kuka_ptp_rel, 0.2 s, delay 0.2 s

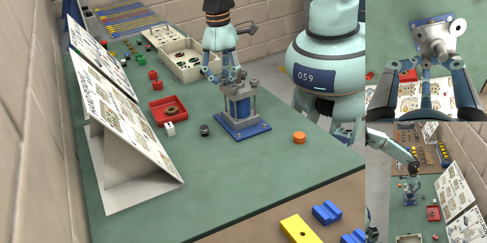R joints 10 21 110 1 44 -37, 450 -79 148, 0 0 -100, 90 44 0, 22, tips 0 -19 146, 17 9 146, -17 10 147. Torso joints 313. Base. Camera 1046 455 546, -52 -65 -55, -71 69 -15

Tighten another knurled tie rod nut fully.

PTP_REL {A1 -0.01, A2 -0.06, A3 0.06, A4 -0.01, A5 -0.04, A6 16.43}
GRIP(4.7)
SET_thumb({thumb_x 0.0, thumb_y 11.1, thumb_z -4.7})
SET_index({index_x -9.7, index_y -5.9, index_z -5.7})
SET_middle({middle_x 12.3, middle_y -6.6, middle_z -6.9})
